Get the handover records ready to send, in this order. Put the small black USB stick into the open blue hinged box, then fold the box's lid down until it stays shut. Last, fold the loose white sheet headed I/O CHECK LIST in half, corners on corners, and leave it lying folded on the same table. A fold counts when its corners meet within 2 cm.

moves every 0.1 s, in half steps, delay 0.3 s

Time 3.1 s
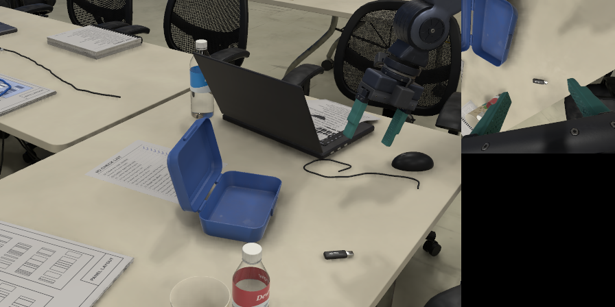C528 R568628499466594490586535537088e663474524

R483538464519458511500
R485538465519458511500
R484540467521458512500
R484540467521458512497
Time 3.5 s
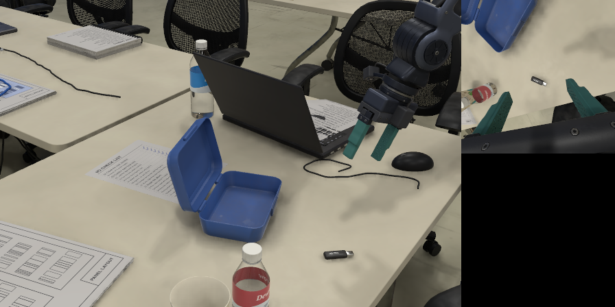C528 R565634493462592490571535561084e657477519

R484542467521458512500
R484542468521458512500
R485542469521458512500
R485542469521458512497
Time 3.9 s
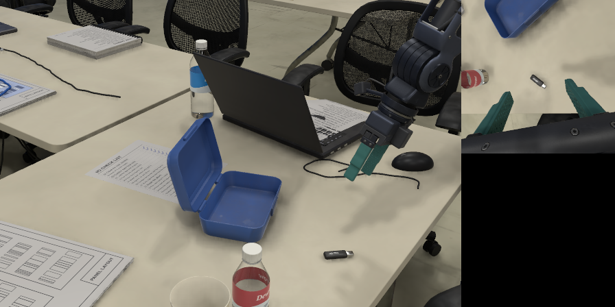C528 R562641487459591492552531580081e652481510

R487544470524458511500
R486546472524460511500
R488546473524460511500
R487546475524460511497e496548406
